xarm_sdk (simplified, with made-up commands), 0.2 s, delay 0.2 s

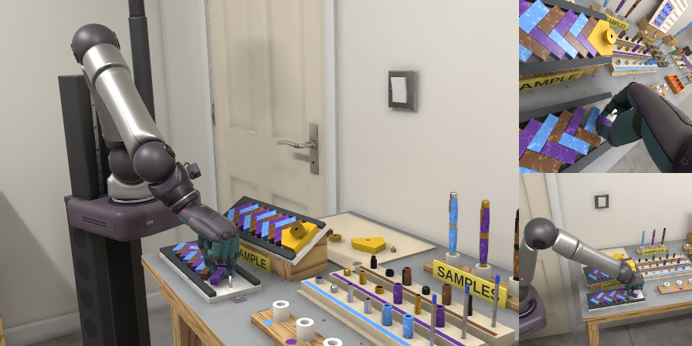R 548 -175 894, 0 0 -100, 94 35 0, 3, tips 15 34 124, 16 59 125, 7 45 63, -10 42 56, -22 42 51. Base. Camera 1246 -856 1295, -64 74 -22, 76 65 -4
arm.set_servo_cartesian([548.4, -174.5, 893.9, 179.9, 0.0, 110.6])
arm.set_gripper_position(25)
arm.move_thumb(15.3, 34.1, 123.7)
arm.move_index(15.9, 59.0, 125.1)
arm.move_middle(6.7, 44.8, 62.7)
arm.move_ring(-10.4, 42.5, 56.2)
arm.move_little(-21.9, 41.6, 51.4)
base.move(0.0, 0.0, 0.0)

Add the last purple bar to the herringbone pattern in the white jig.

arm.set_servo_cartesian([545.4, -164.0, 889.6, 179.9, 0.0, 110.6])
arm.set_gripper_position(22)
arm.move_thumb(15.2, 32.9, 123.8)
arm.move_index(15.7, 60.0, 125.1)
arm.move_middle(6.6, 45.0, 63.3)
arm.move_ring(-10.1, 42.4, 56.2)
arm.move_little(-21.5, 41.6, 51.4)
base.move(-0.1, -0.2, 0.0)
